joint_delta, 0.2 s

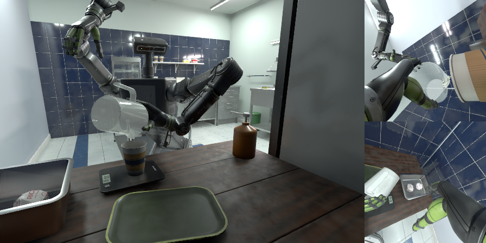R joints 137 10 -86 72 -82 98 -117, 453 10 1172, 0 0 -100, 100 0 0, 96, tips 15 -12 123, 21 106 124, 4 106 125, -13 107 122, -28 104 102. L joints -53 127 13 132 105 75 -94, 468 184 949, 99 -6 13, 12 89 -45, 96, tips 16 10 122, 21 -117 116, 5 -115 120, -12 -111 119, -28 -109 99. Torso joints 253. Camera 1011 562 1087, -92 -33 -22, -34 94 0

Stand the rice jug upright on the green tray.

R500500500501500500500500 L502495496507496501494500t497467501i500524507m500521503r501507502l500499499
